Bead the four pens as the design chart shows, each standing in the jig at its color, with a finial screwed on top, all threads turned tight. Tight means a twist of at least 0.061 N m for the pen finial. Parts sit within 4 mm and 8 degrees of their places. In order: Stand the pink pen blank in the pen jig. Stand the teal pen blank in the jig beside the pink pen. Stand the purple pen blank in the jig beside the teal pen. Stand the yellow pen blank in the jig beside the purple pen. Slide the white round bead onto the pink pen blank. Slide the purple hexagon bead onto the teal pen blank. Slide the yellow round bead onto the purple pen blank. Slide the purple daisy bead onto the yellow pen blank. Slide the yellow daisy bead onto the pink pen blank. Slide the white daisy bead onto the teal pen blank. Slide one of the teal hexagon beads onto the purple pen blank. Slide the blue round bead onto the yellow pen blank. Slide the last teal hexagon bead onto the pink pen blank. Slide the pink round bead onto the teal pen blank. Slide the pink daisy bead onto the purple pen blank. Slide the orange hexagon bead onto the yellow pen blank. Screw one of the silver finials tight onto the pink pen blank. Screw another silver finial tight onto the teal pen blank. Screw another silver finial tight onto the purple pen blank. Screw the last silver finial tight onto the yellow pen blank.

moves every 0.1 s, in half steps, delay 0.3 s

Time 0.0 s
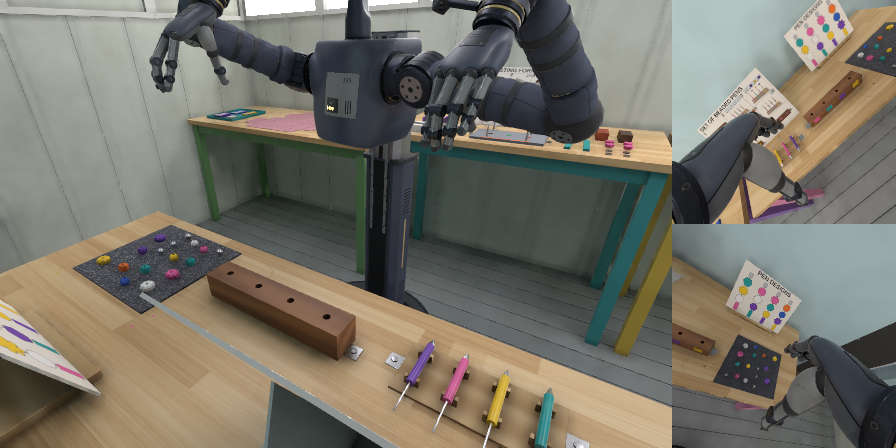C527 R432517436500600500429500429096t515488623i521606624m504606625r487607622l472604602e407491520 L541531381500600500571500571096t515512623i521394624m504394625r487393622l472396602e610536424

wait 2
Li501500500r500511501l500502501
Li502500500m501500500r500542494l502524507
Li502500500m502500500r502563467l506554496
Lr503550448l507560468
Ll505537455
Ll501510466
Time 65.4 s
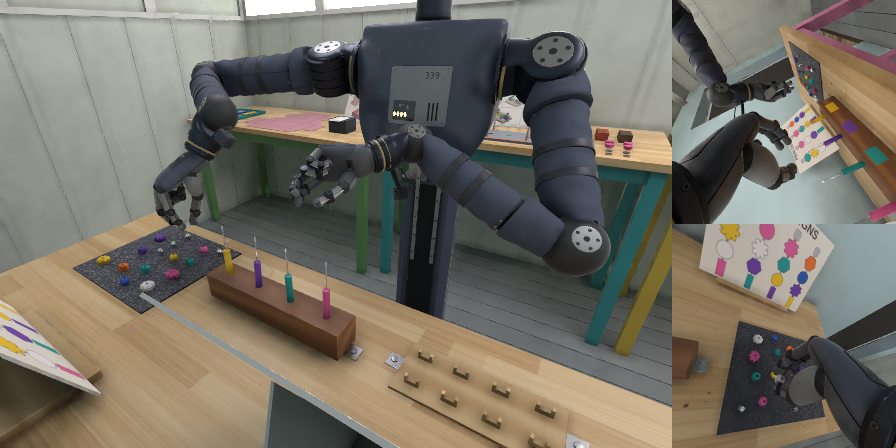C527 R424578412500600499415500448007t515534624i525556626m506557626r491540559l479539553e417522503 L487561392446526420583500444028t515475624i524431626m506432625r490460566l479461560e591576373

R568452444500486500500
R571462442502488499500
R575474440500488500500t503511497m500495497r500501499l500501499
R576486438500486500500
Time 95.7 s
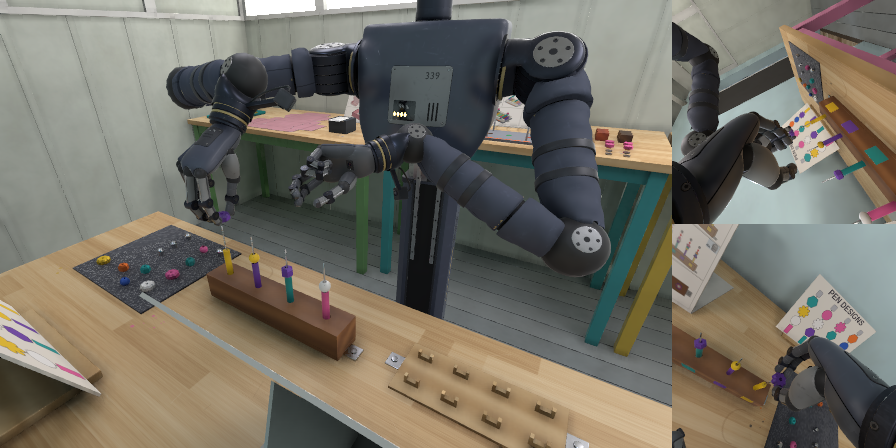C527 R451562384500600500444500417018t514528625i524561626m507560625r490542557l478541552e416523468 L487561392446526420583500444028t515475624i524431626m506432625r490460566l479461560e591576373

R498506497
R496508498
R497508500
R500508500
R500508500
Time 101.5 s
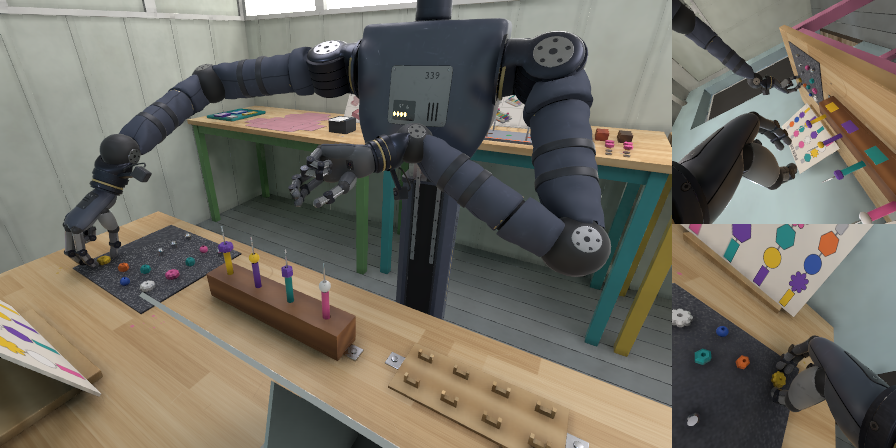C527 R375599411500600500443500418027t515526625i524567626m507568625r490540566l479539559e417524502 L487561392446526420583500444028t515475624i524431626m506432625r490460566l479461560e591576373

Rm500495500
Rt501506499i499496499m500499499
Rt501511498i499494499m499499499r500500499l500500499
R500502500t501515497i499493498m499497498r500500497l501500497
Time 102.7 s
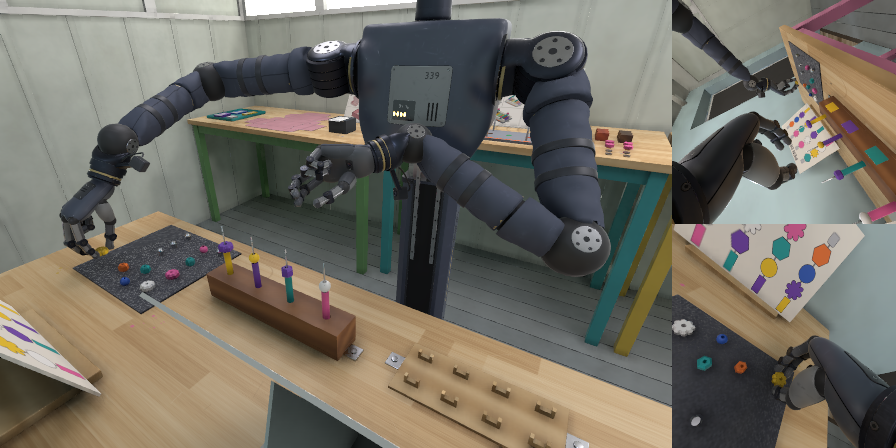C527 R377591410500600499443500418018t514529625i525562626m506562625r490540561l479540555e418523503 L487561392446526420583500444028t515475624i524431626m506432625r490460566l479461560e591576373

R583460458t502513497m500496499l500501499
R585462460i498492498r499501498l500501499
R583460458t502512497l500501499
R585462457m500496498r500501499
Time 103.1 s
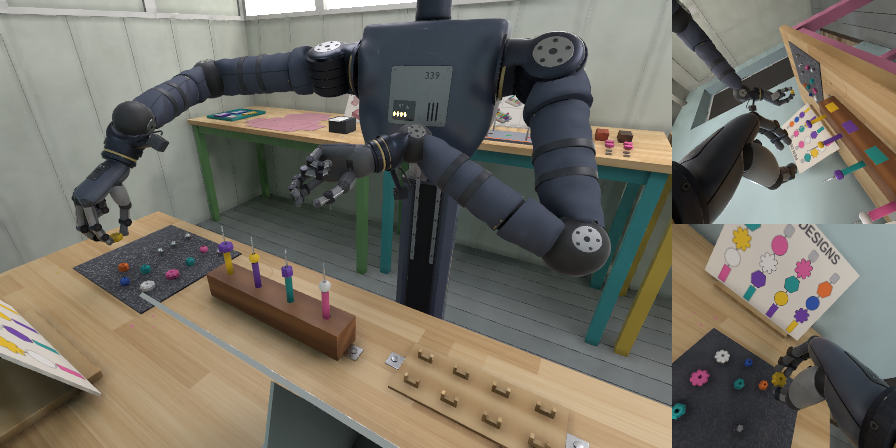C527 R392580403500600499443499418018t514529625i524561626m506562625r490541558l479541552e417521503 L487561392446526420583500444028t515475624i524431626m506432625r490460566l479461560e591576373

R583462458e491494447
R583462458r500502499e493496443
R585462460e496500434
R586470458
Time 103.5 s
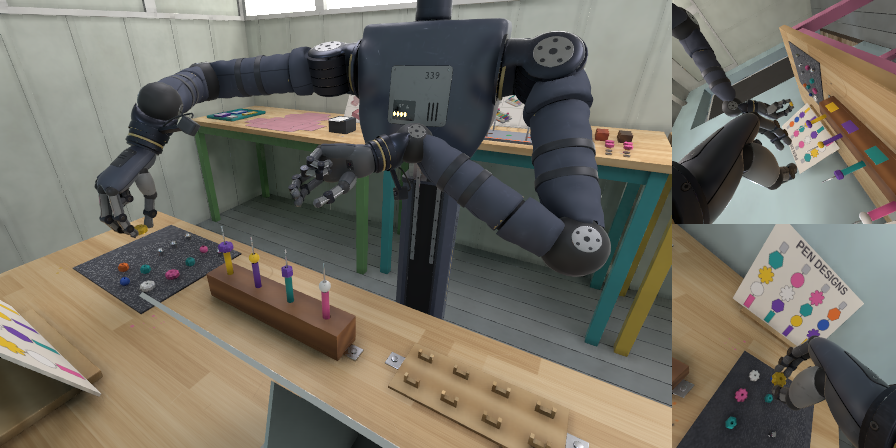C527 R411572394500600499443499418018t514529625i524562626m506562625r490542557l478542551e416523495 L487561392446526420583500444028t515475624i524431626m506432625r490460566l479461560e591576373

R588474457
R589482456
R588490454
R591498455t501510497m500497499
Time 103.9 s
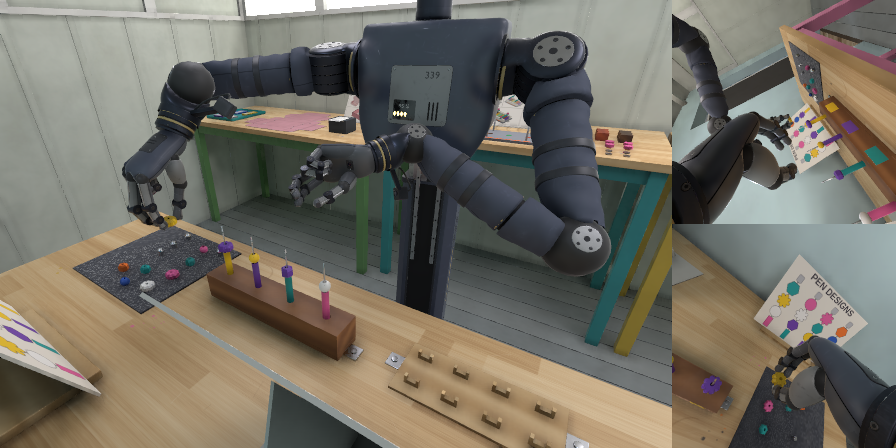C527 R428565386500600500443499418018t514529625i524562626m506562625r490543556l478542551e415522481 L487561392446526420583500444028t515475624i524431626m506432625r490460566l479461560e591576373

R592502456t501509498i499493498m500498499
R591502455r500499501
R591502455l500499501
R591500455
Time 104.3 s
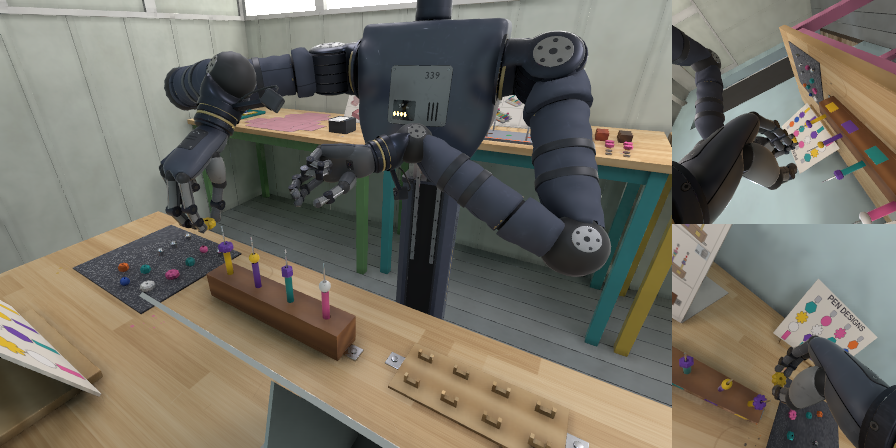C527 R450561375500600500443500418018t514529625i524562626m506562625r490543556l478542551e417523461 L487561392446526420583500444028t515475624i524431626m506432625r490460566l479461560e591576373

R589500456
R585502460
R577502463
R565502469
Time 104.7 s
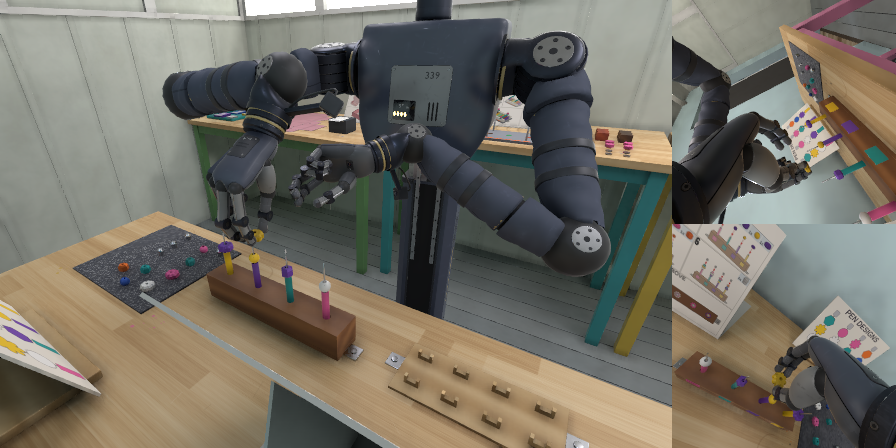C527 R471562365500600500443500418018t514529625i524562626m506562625r490542557l478541552e426524441 L487561392446526420583500444028t515475624i524431626m506432625r490460566l479461560e591576373

R551500475
R537500483
R524500489
R511500494
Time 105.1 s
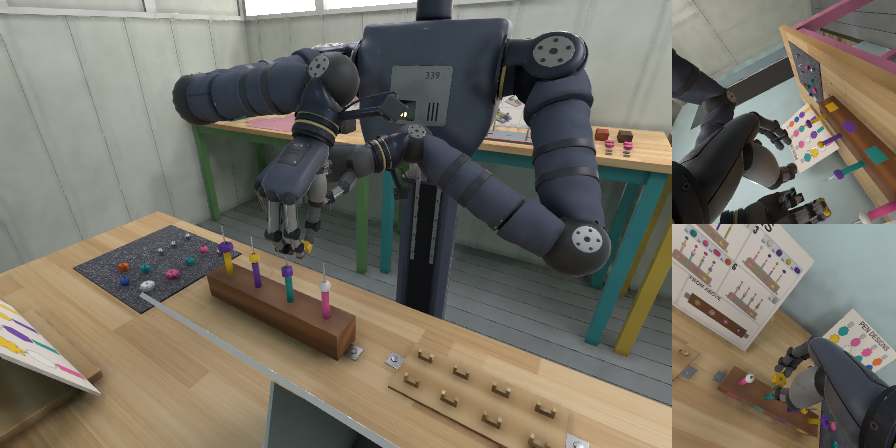C527 R488562357500600500443500418018t514529625i524562626m506562625r490542557l478541552e437524425 L487561392446526420583500444028t515475624i524431626m506432625r490460566l479461560e591576373

R503500498
hold
hold
R500506500
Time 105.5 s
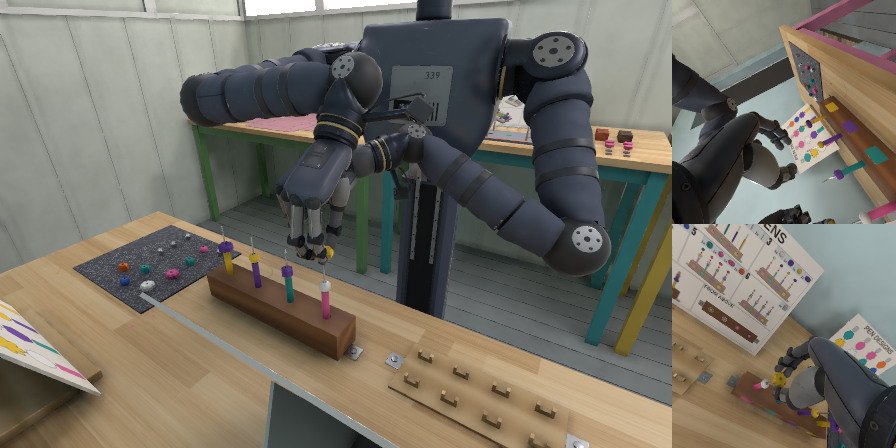C527 R494562354500600500443500418018t514529625i524562626m506562625r490542557l478541552e442524421 L487561392446526420583500444028t515475624i524431626m506432625r490460566l479461560e591576373

R499512498
R499512498
R500508500
R500508500
R500508500
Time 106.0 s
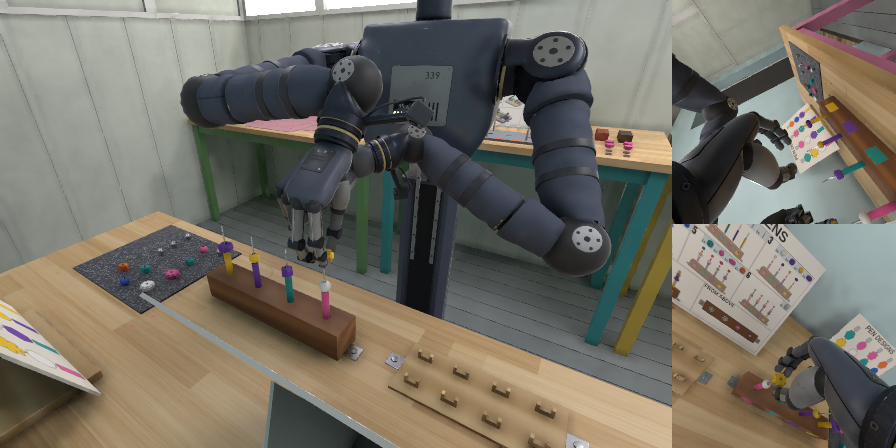C527 R494564354500600500443500418018t514529625i524562626m506562625r490542557l478541552e442524421 L487561392446526420583500444028t515475624i524431626m506432625r490460566l479461560e591576373

R500510500
R500512500
R500516500
R500518500
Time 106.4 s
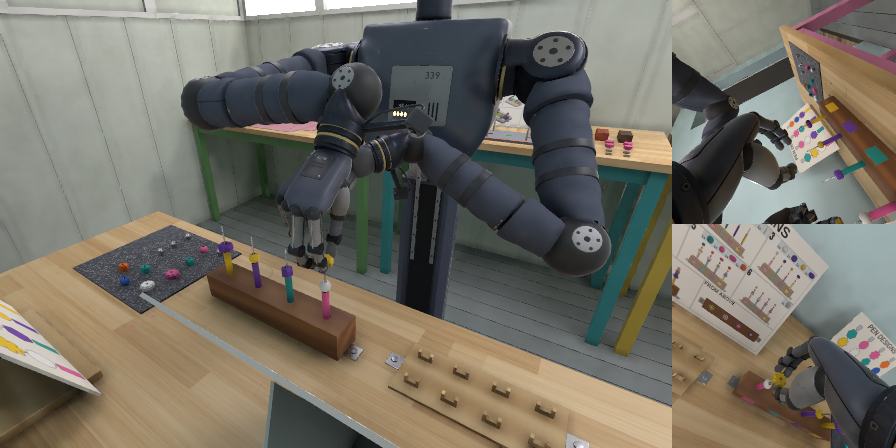C527 R494565354500600500443500418018t514529625i524562626m506562625r490542557l478541552e442525421 L487561392446526420583500444028t515475624i524431626m506432625r490460566l479461560e591576373

R500520500
R500520500
R500514500
hold
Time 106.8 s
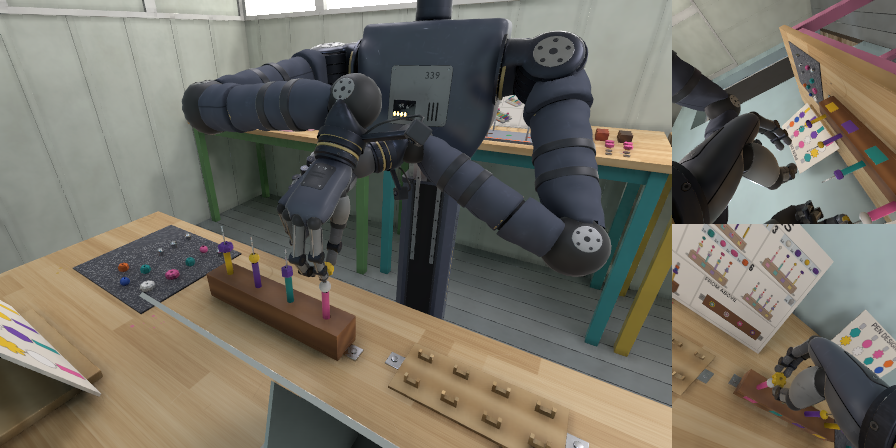C527 R494569354500600500443500418018t514529625i524562626m506562625r490542557l478541552e442527421 L487561392446526420583500444028t515475624i524431626m506432625r490460566l479461560e591576373

Rt503509498i498492497m500498500l501500500
hold
Rt502507498i499494498
Rt500502500i500498500m500500499l499500500
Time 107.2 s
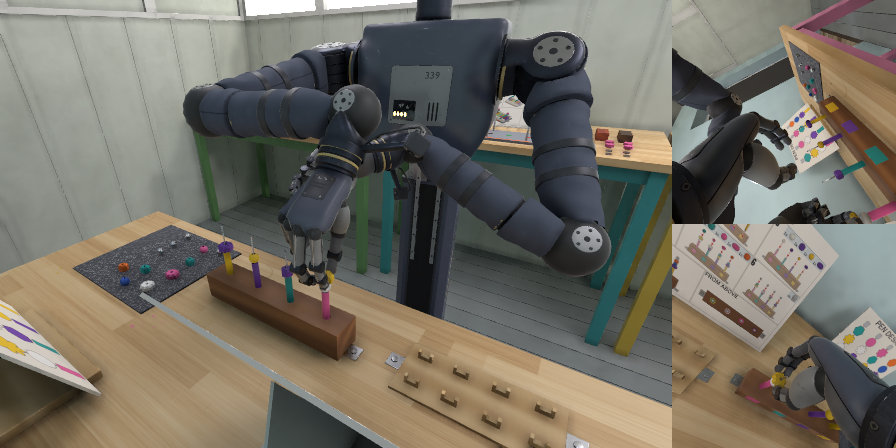C527 R494572353500600500443500418018t514529625i524562626m506562625r490542557l478541552e442528421 L487561392446526420583500444028t515475624i524431626m506432625r490460566l479461560e591576373

Rt499500500i500501500m500501499
R500502500t499498500i500502500m500503500
R500498500t500497500i500503500m500504500
R501480502t500496500i500504500m500505500l501500500
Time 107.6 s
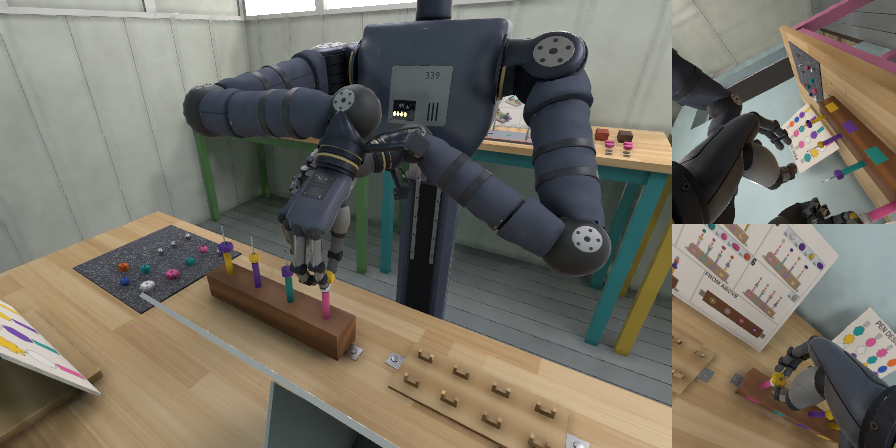C527 R494572354500600500443500418019t514528625i524562626m506562625r490542557l478541552e442528421 L487561392446526420583500444028t515475624i524431626m506432625r490460566l479461560e591576373

R497460502t501491499i500512499m500511500r500499504l501499503
R476452511501498502500t501493499m500508500l501500503
R450450520501496502500i500507499l501499503
R427468532500494500500t501499500r500498504
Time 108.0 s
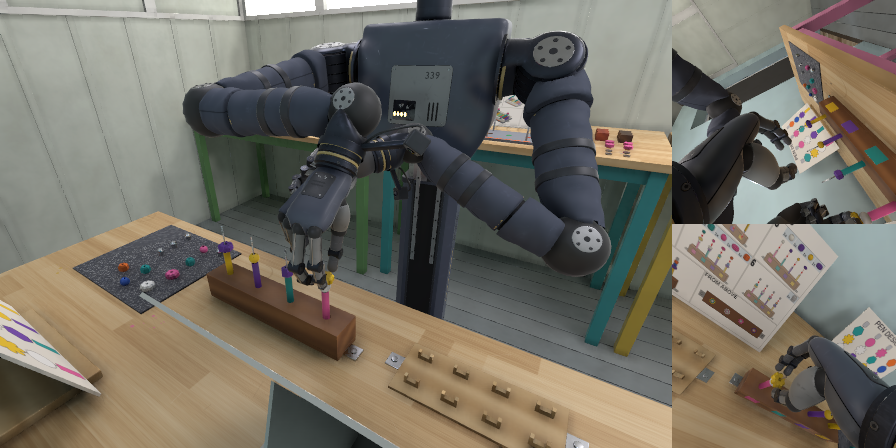C527 R494570354500600500443500418026t513525625i524565626m506566625r490542557l477541552e442527421 L487561392446526420583500444028t515475624i524431626m506432625r490460566l479461560e591576373

R409488538499492498500l500500502
R401500541500490500500r500499503l500500502
R402502543500488500500t500501500r500500502
R405500540502488499500l500500502
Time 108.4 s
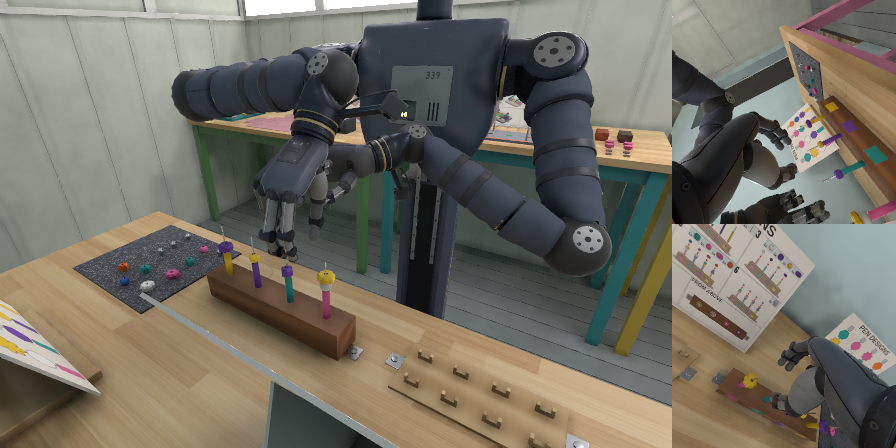C527 R484561358499600500446499416042t514518624i524575625m506574625r490541562l479540555e434522429 L487561392446526420583500444028t515475624i524431626m506432625r490460566l479461560e591576373

R405500540502490499500r500501501
R404500542500490500500r500501501
R403502540500490500500
R404508539500490500500l501499501
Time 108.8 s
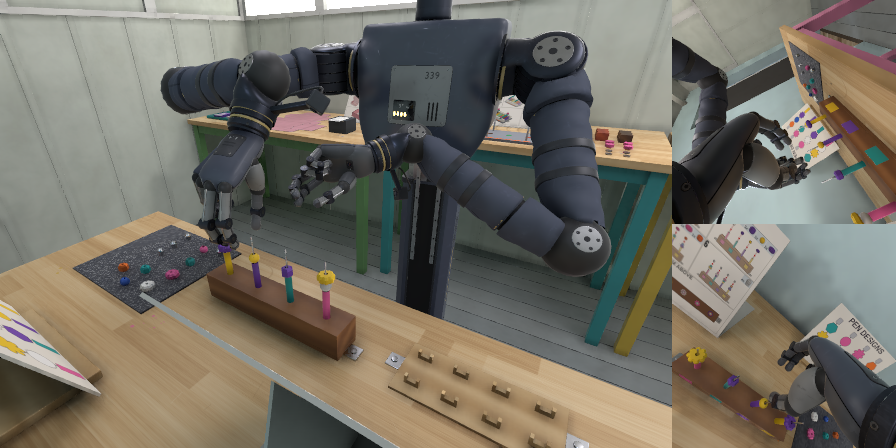C527 R462561367500600500453500412041t515519624i524575625m506574625r490540565l478540558e421522450 L487561392446526420583500444028t515475624i524431626m506432625r490460566l479461560e591576373

R407518539500490500500
R413536537500490500500
R421554534500490500500
R425568530500490500500
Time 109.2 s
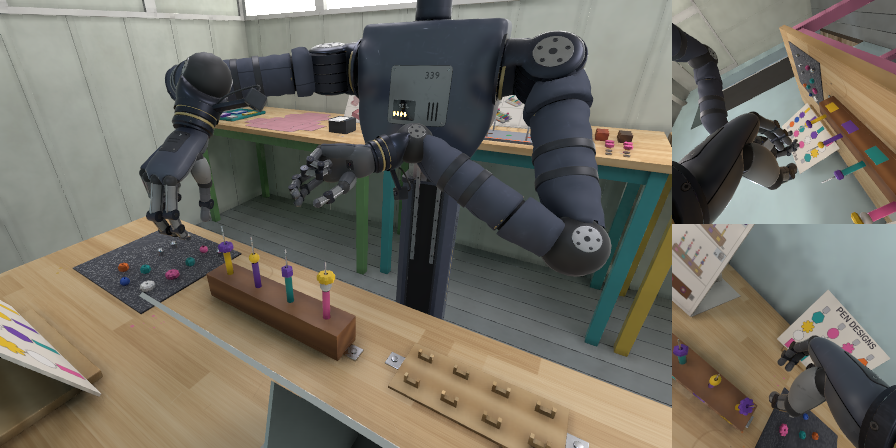C527 R440562375500600500460500408041t515519624i524575625m506574625r490540566l478540559e415522471 L487561392446526420583500444028t515475624i524431626m506432625r490460566l479461560e591576373

R431574528498490501500
R439572525498492501500i499499500
R447568522500492500500
R462562516500492500500
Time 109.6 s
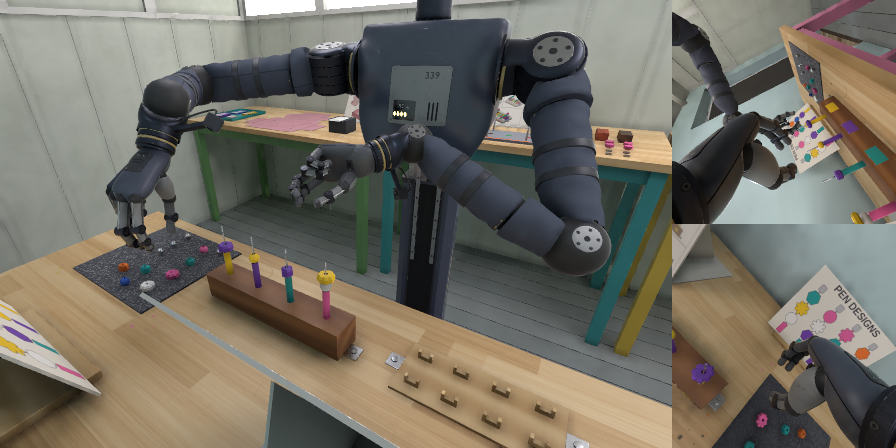C527 R422573383500600500468500405041t515519624i524575625m506574625r490540566l479539560e415524485 L487561392446526420583500444028t515475624i524431626m506432625r490460566l479461560e591576373

R477554509498494501500
R491542504
R498530501
R500514500
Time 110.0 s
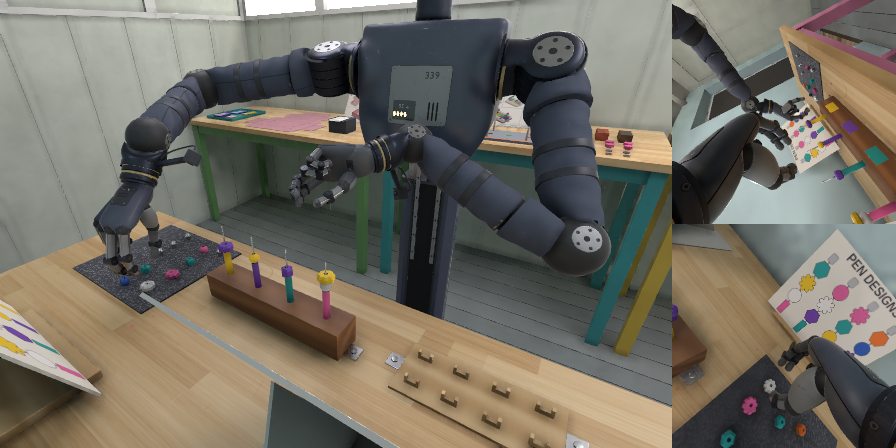C527 R410588388500600500474500403041t515519624i523574625m506574625r490540566l479539560e416527490 L487561392446526420583500444028t515475624i524431626m506432625r490460566l479461560e591576373

hold
hold
hold
hold
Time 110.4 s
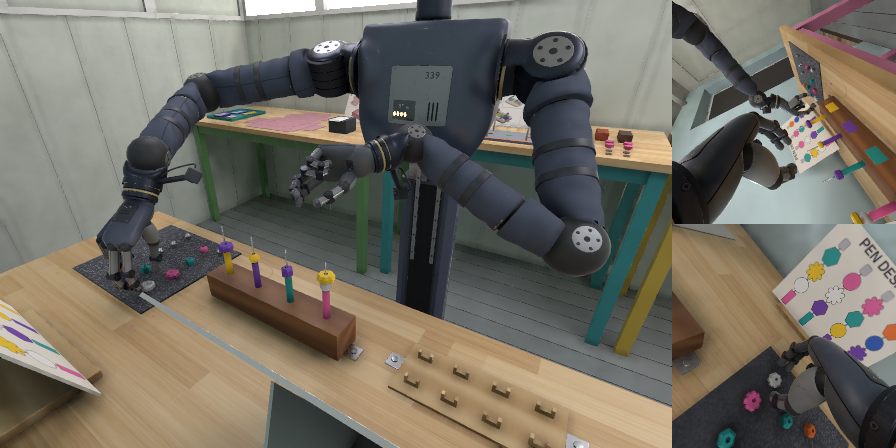C527 R409595388500600500475500403041t515519624i523574625m506574625r490540566l479539560e416528490 L487561392446526420583500444028t515475624i524431626m506432625r490460566l479461560e591576373

R502512499502500499500t500505500i500496500m500496500
R502522499
R502522499i500496500m500496500
R500514500t500504500i500496500m500496500
Rt500504500m500496500
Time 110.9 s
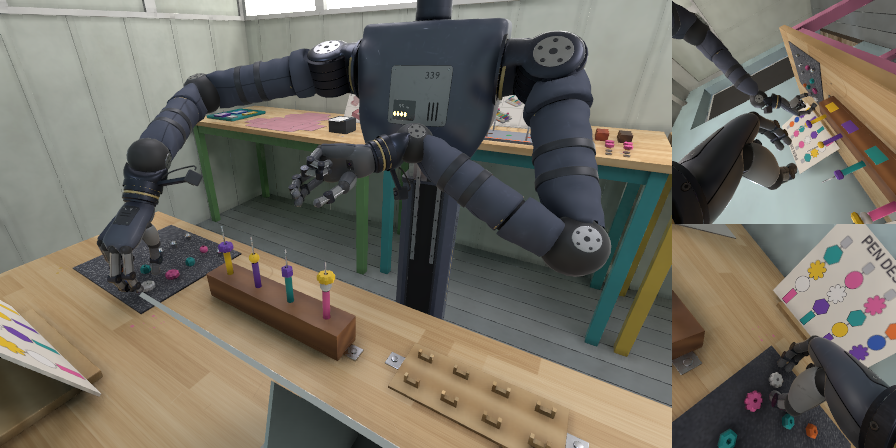C527 R409597388500600500475500403036t515521624i523572625m506572625r490540566l479539560e416529490 L487561392446526420583500444028t515475624i524431626m506432625r490460566l479461560e591576373

Ri500496500m500496500
Rt500505500i500497500m500496500
Rt500505500i500496500m500496500
Rt500506500i500496501m500496501
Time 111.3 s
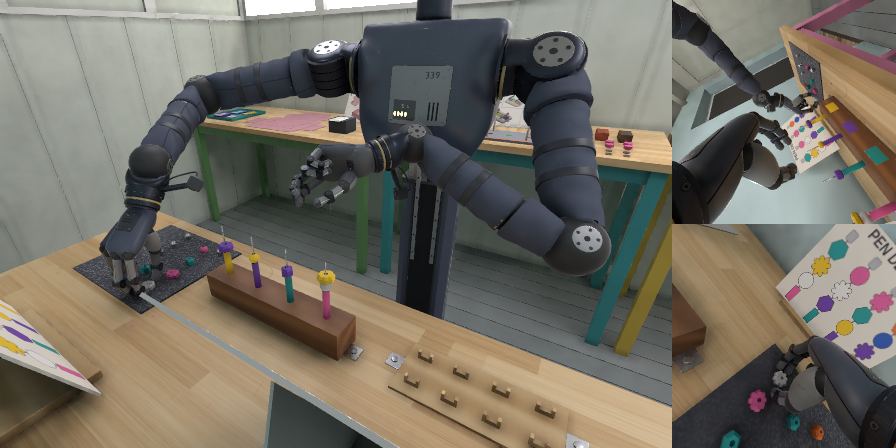C527 R409599388500600500475500403029t515524624i523568625m506568625r490540566l479539560e416530489 L487561392446526420583500444028t515475624i524431626m506432625r490460566l479461560e591576373

Rt500506499i500496500m500496500
R500500500t500502500i500495500m500500499
R500494500t500503499i500498499m500498499
R500476500t501508498i500497499m500496499r500500499l500500499
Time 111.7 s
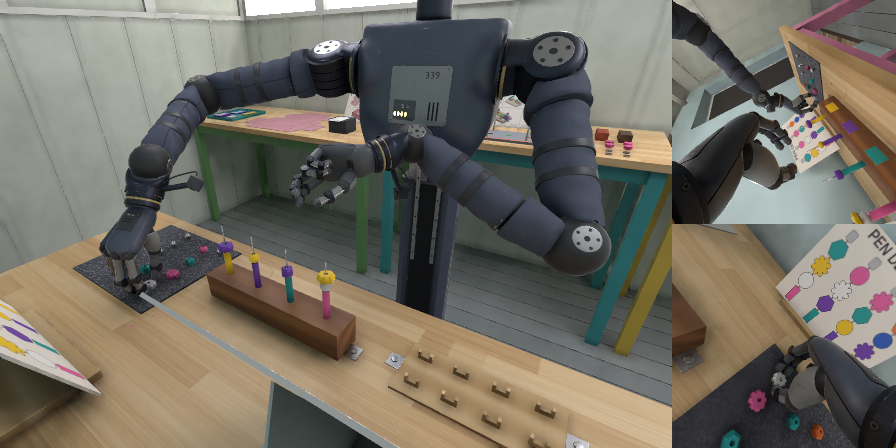C527 R409599388500600500475500403021t515527625i523563626m506563626r490540566l479539560e416530489 L487561392446526420583500444028t515475624i524431626m506432625r490460566l479461560e591576373

R503456498t501512497i499496499m500495499r500500497l500500497
R518436494500506500500t501509498i499496499
R533424488500510500500r500500497l501500497
R548418481501512502500t501509498r500500497
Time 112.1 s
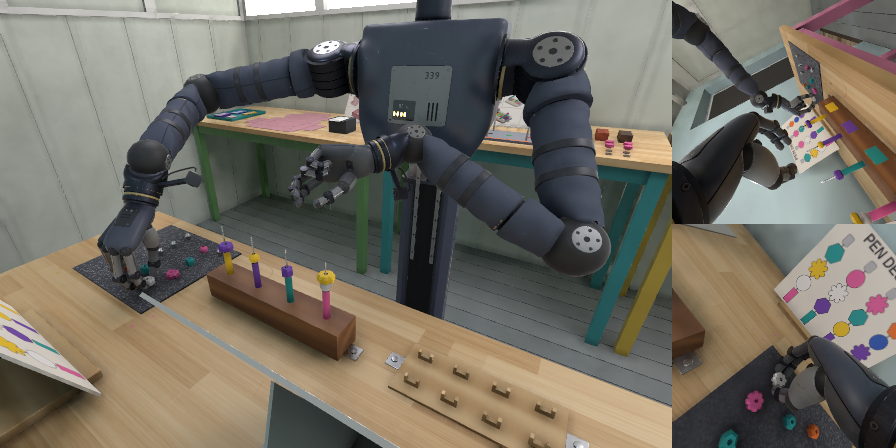C527 R409596388500600500475500403019t515528625i524562625m506562625r490540565l479539559e416529489 L487561392446526420583500444028t515475624i524431626m506432625r490460566l479461560e591576373

R562420479501512502500t501510498i499495499m500495498l501501498
R568422477500512500500t501511497i499495498m500494498r500500497l500500498
R571426475502512499500l500500498e495480456
R579438472502512499500r500500497l500500498
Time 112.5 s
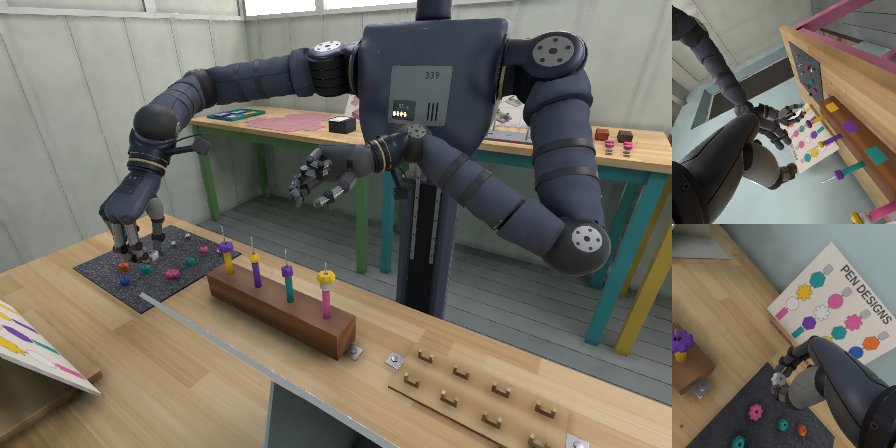C527 R418579385499600500468500405019t515528624i523562626m506562625r490540561l479539555e415526489 L487561392446526420583500444028t515475624i524431626m506432625r490460566l479461560e591576373

R588452467500512500500l500501498
R594472465500512500500
R598490464502512499500r499501499l500501499
R600498463500512500500
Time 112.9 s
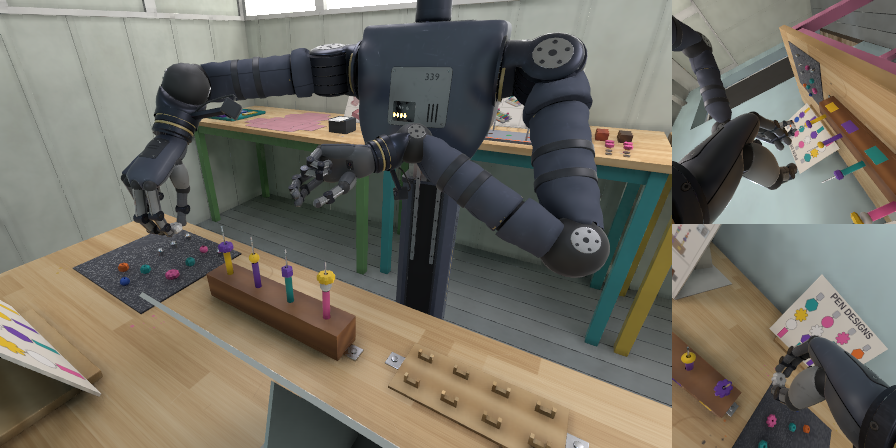C527 R434564379500600500459500409018t515529624i523562625m507562626r491540558l479540553e415522479 L487561392446526420583500444028t515475624i524431626m506432625r490460566l479461560e591576373

R600502463500512500500
R595502467500512500500r500501499l500501499
R587502470500510500500
R575502474500508500500
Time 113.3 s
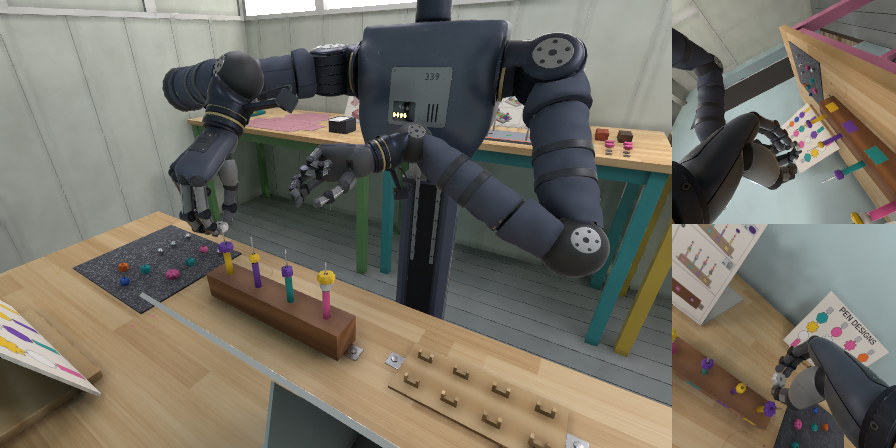C527 R454561373500600500452500413018t515529624i523562625m507562626r490541557l478541552e418523459 L487561392446526420583500444028t515475624i524431626m506432625r490460566l479461560e591576373

R559502479r500502499
R541502485500502500500
R528500491
R515500496
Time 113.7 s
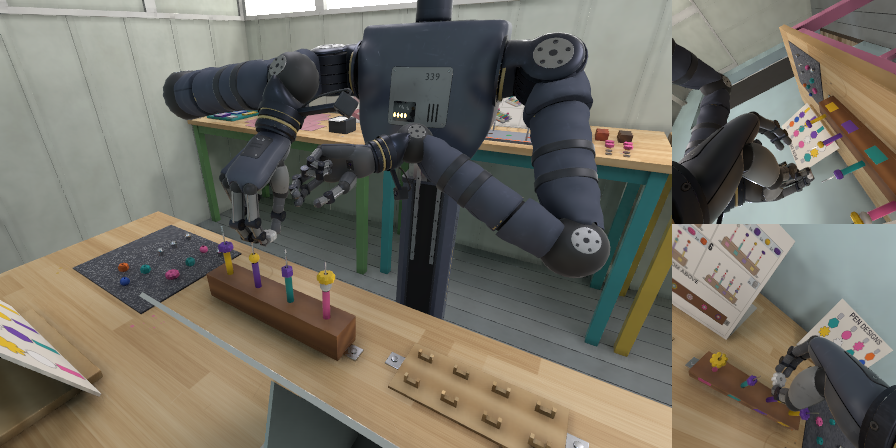C527 R475562365500600500444500417018t515529624i523562625m507562626r490542556l478542551e426524440 L487561392446526420583500444028t515475624i524431626m506432625r490460566l479461560e591576373

hold
hold
hold
hold
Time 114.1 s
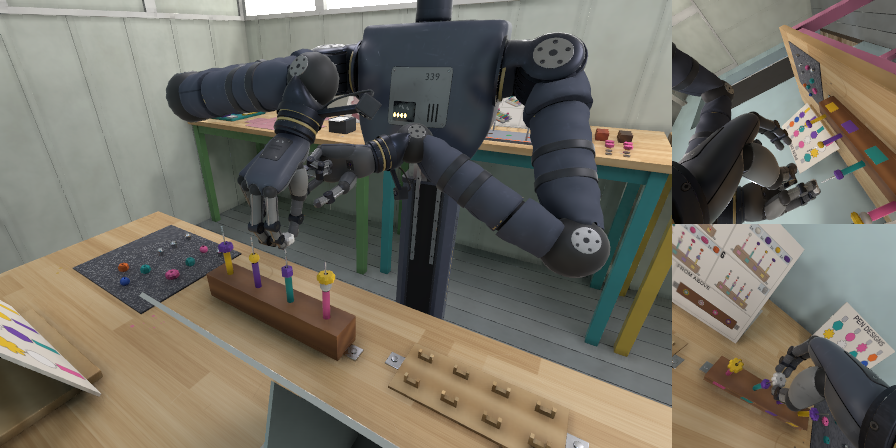C527 R480562364500600500444500417018t515529624i523562625m507562626r490543556l478542551e430524434 L487561392446526420583500444028t515475624i524431626m506432625r490460566l479461560e591576373

R500504497
R500510497
R499512498
R500510500
R500510500
R500510500
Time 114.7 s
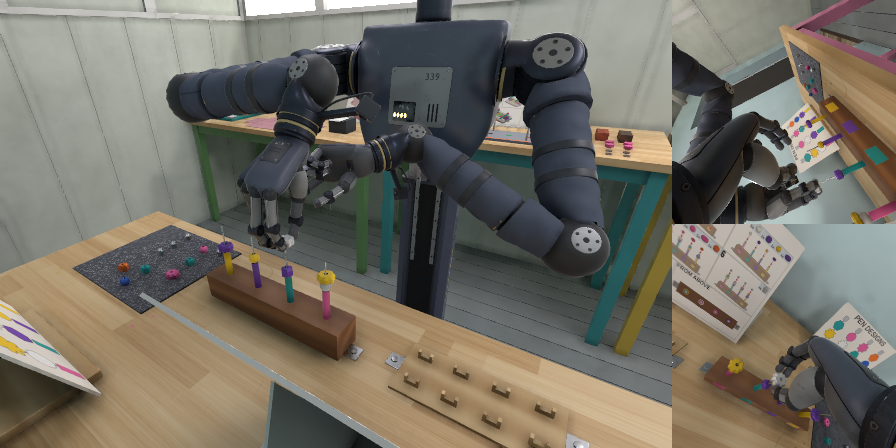C527 R480563363500600500444500417018t515529624i523562625m507562626r490543556l478542551e430524434 L487561392446526420583500444028t515475624i524431626m506432625r490460566l479461560e591576373

R500510500
R500512500
R501514502
R501516502
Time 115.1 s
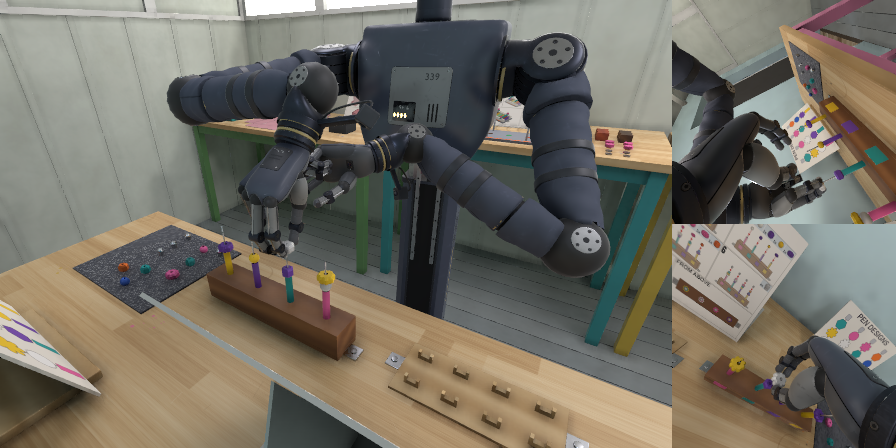C527 R480565363500600500444500417018t515529624i523562625m507562626r490543556l478542551e430525434 L487561392446526420583500444028t515475624i524431626m506432625r490460566l479461560e591576373

R500520500
R500522500
R501514502
hold
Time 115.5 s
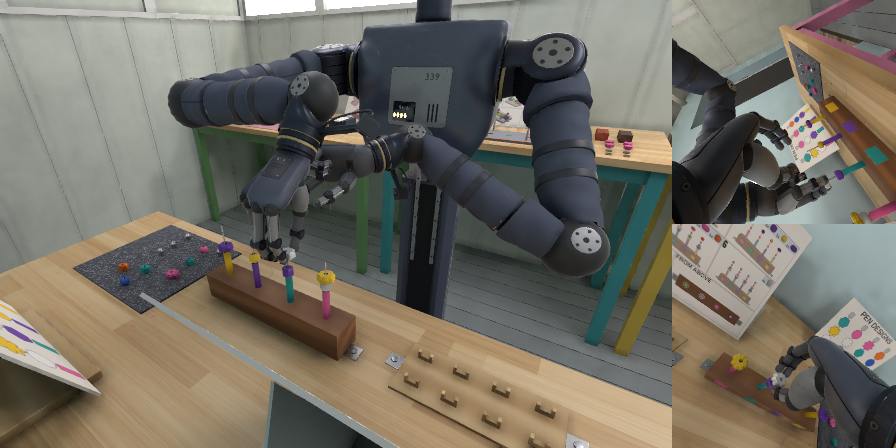C527 R480569363500600500444500417018t515529624i523562625m507562626r490543556l478542551e430527434 L487561392446526420583500444028t515475624i524431626m506432625r490460566l479461560e591576373

hold
hold
hold
R500500500t500505499i500498500m500497499
R500502500t499500500i500499500m500499500
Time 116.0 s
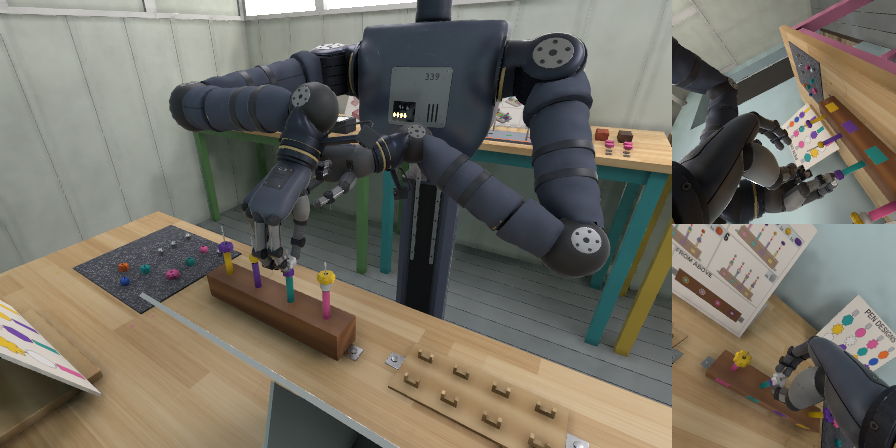C527 R480572363500600500444500417018t515529624i523562625m507562626r490543556l478542551e430528434 L487561392446526420583500444028t515475624i524431626m506432625r490460566l479461560e591576373

Rt500499500i500501500m500501500
R500498500t500498500i500503500m500503500
R500482500t500497500i500504500m500504500
R497464502t500494500i500507500m500509500r500499502l500499501
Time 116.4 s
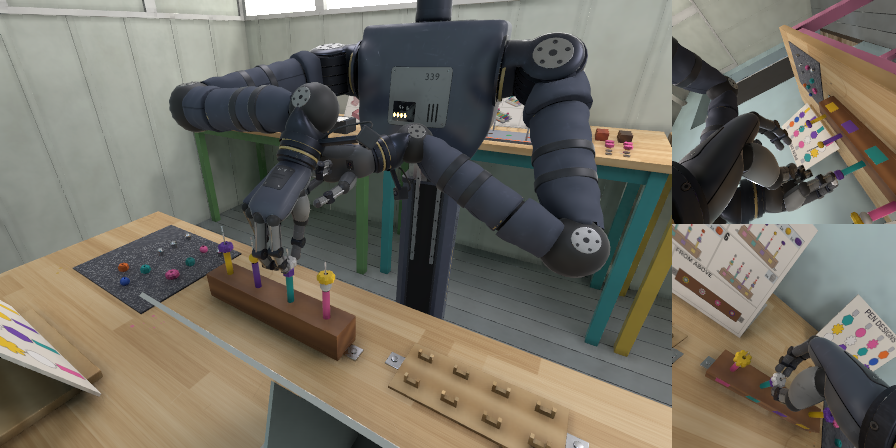C527 R480572363500600500444500417020t515527625i524562626m507562626r490543556l478542551e430528434 L487561392446526420583500444028t515475624i524431626m506432625r490460566l479461560e591576373

R484452515500502500500t500496500i500506500m500507500r500496504l501498505
R464450529500504500500r500499505l500499504
R443466545500510500500r500499503l501498504
R427486556500518500500r500501504l500499504
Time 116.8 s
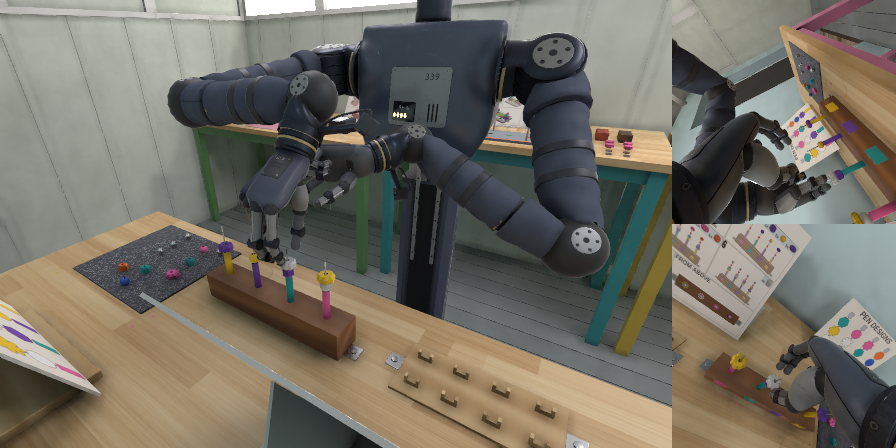C527 R479567364500600500444500417031t515523625i524568625m507570626r490542557l478541551e430526434 L487561392446526420583500444028t515475624i524431626m506432625r490460566l479461560e591576373

R423498560500522500500l501499504
R424502562502522499500r500501503
R424502562502520499500t500501500r500500502
R423504560501520502500l500500501
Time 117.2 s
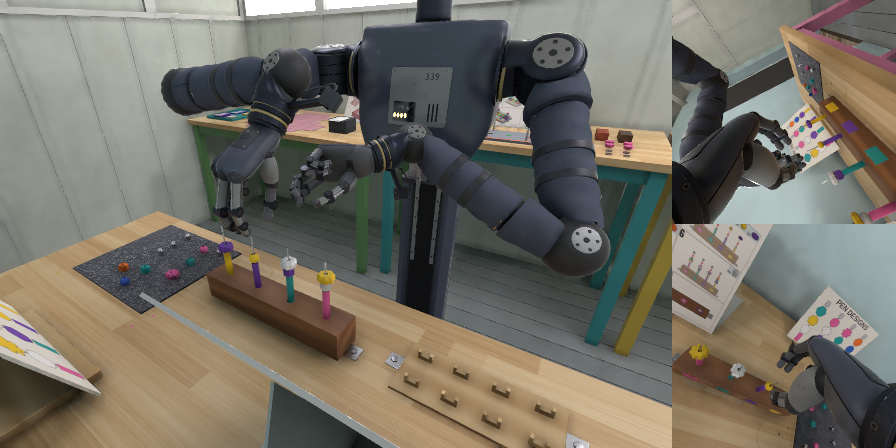C527 R465561374500600499436499424035t515522625i524571626m507572626r490541562l478539557e423523446 L487561392446526420583500444028t515475624i524431626m506432625r490460566l479461560e591576373

R424514559501522502500r500499501
R427526556500522500500
R434544552500520500500r500499501
R440558547501520502500
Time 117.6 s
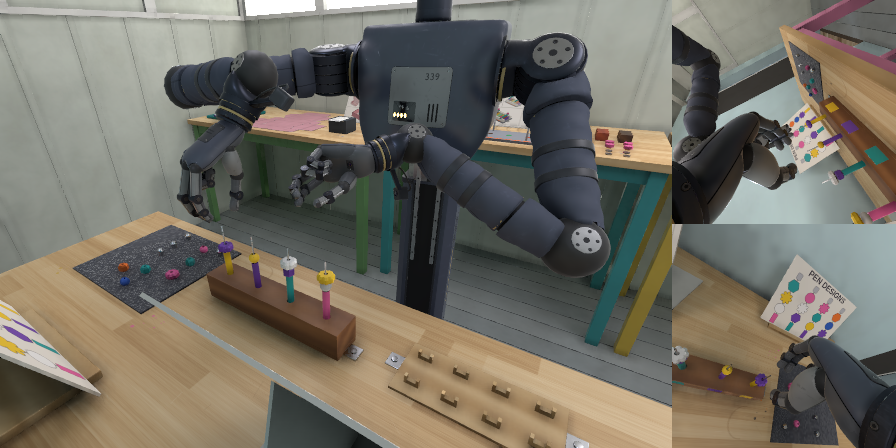C527 R448562388500600500424500435034t515522625i524571626m507572626r490541565l479539559e416522464 L487561392446526420583500444028t515475624i524431626m506432625r490460566l479461560e591576373

R443566545501522502500
R447570542500522500500
R453568537500520500500
R461564531500518500500
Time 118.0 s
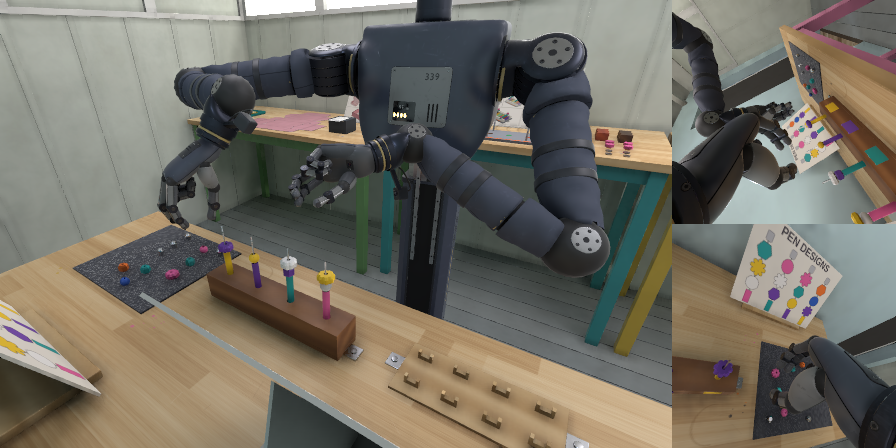C527 R433572399500600500415500448034t515523625i524571626m507572626r490540566l479539560e415524481 L487561392446526420583500444028t515475624i524431626m506432625r490460566l479461560e591576373

R474556522500514500500
R484550512500510500500
R494538505500506500500
R498526501
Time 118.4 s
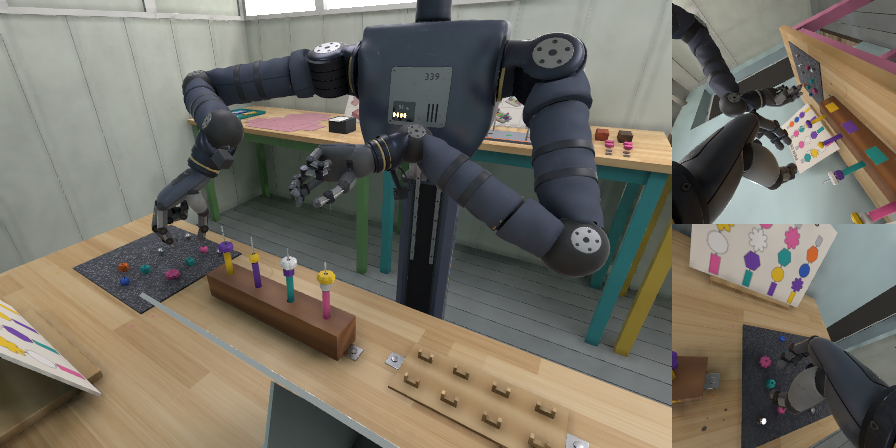C527 R424587407500600500408500461034t515523625i524571626m507572626r490540566l479539560e416527490 L487561392446526420583500444028t515475624i524431626m506432625r490460566l479461560e591576373

R500512500
hold
hold
hold
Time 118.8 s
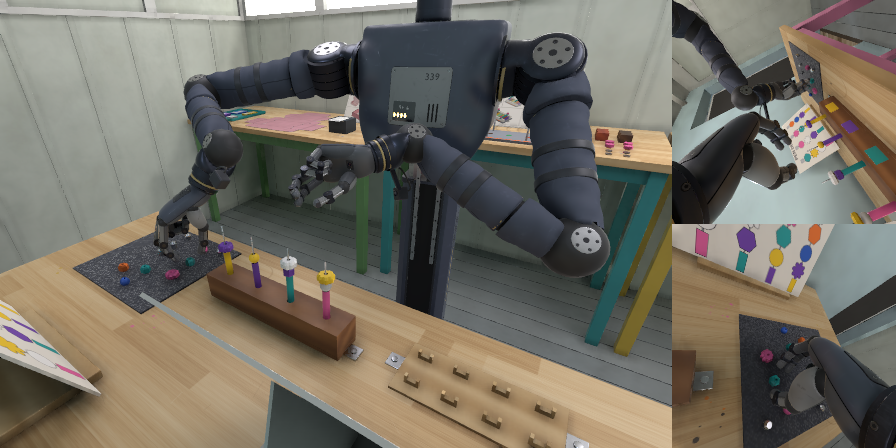C527 R422595408500600500406501465034t515523625i524571626m507572626r490540566l479539560e416529490 L487561392446526420583500444028t515475624i524431626m506432625r490460566l479461560e591576373

hold
R503514500t500506500i500495500m500494500
R503524500500500503500
R500522500t500506500i500494500m500494500
R500514500500500500500t500505500i500494500m500494500
Rt500505500i500494500m500494500
